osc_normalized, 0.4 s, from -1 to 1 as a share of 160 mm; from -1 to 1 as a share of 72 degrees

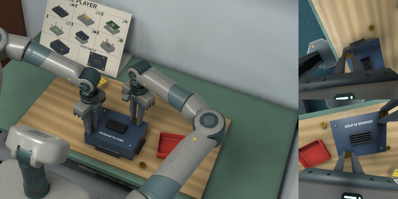R 618 -54 895, 0 0 -100, 31 95 0, 24. L 499 85 893, 0 0 -100, 98 -20 0, 22. Base. Camera -455 -482 2214, 65 23 -72, 40 -91 7

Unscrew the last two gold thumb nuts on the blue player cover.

[-0.004, 0.007, 0.001, 0.006, 0.002, -0.009, 0.80, 0.000, 0.000, 0.000, 0.000, 0.000, 0.000, 0.80, 0.000, 0.000, 0.000]
